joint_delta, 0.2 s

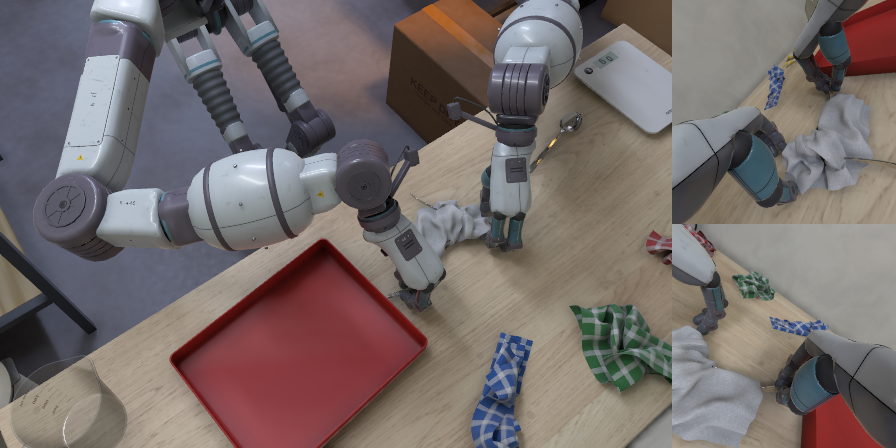R joints 111 44 -69 108 51 -83 58, 809 -128 873, 0 0 -100, 100 3 0, 0, tips 21 48 153, 31 64 154, 6 66 154. L joints 109 42 -67 106 62 -73 32, 797 72 871, 0 0 -100, -87 49 0, 53, tips 22 -21 153, 29 -95 155, 6 -96 154. Torso joints 279. Base. Camera 1069 -467 1790, -41 29 -87, 58 82 0

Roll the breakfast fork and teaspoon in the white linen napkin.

R500500500500500500500500t503521492i498485493m500493496 L498501500501498502500499t500500500i500500500m500500500 B500500500
